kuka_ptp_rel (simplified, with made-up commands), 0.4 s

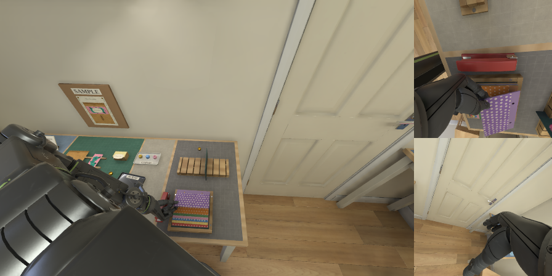R joints 30 115 -8 116 107 -67 22, 403 -400 543, 0 0 -100, 100 0 0, 81, tips 13 -10 103, 18 89 104, 3 90 105, -11 90 102, -24 88 86. L joints 4 84 -77 117 -53 -10 -54, 270 297 70, 83 -46 -32, 42 12 90, 0, tips 12 -37 104, 21 -44 106, 5 -45 105, -9 -36 47, -18 -35 43. Torso joints 867. Base. Head 33 46. Camera 119 44 739, 58 38 -72, 54 -84 0

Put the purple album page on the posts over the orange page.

L: PTP_REL {A1 0.22, A2 -0.12, A3 0.87, A4 -1.16, A5 -0.17, A6 3.30, A7 1.95}
